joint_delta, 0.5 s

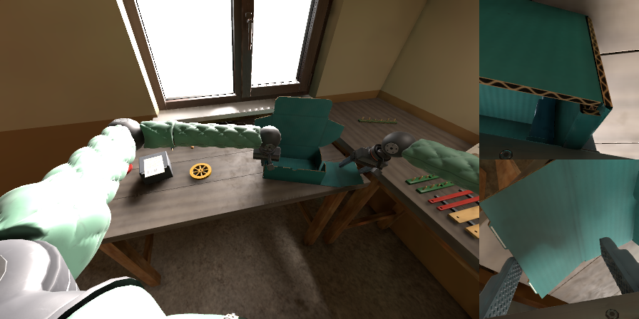R joints 74 58 -84 105 78 -59 43, 808 -284 50, 29 30 -91, -12 95 28, 83. L joints 73 38 -88 111 55 -84 82, 755 88 23, 32 5 -94, -14 99 0, 9. Torso joints 589. Base. Head 17 42. Camera 139 21 604, 71 22 -67, 29 -96 0

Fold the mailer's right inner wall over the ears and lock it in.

R499500540518574520499497 L494497494498483506508496 T499 B500500501 E500500
